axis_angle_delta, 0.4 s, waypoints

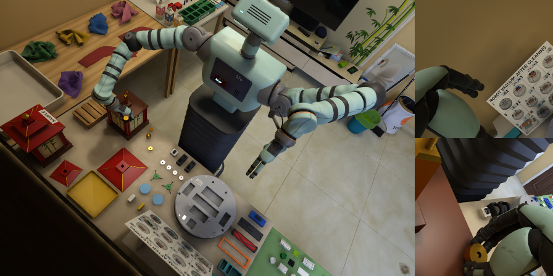R 351 -350 194, 0 0 -100, -47 88 0, 18, tips 13 23 104, 20 53 105, 5 54 105. L 365 292 640, 1 0 -100, -100 -1 -1, 81, tips 13 10 103, 18 -89 104, 3 -90 105. Base. Camera 816 234 1320, -51 -15 -85, -59 77 22

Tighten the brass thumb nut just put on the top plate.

right position: 0.0 0.0 -0.1; rotation: 0.00 -0.01 -1.00 38.7; gripper: 0.3; thumb: 0.1 1.3 -0.4; index: -0.1 -0.7 -0.2; middle: 0.0 -0.6 -0.2
left position: 0.0 0.0 0.0
base: 0.0 0.0 0.0
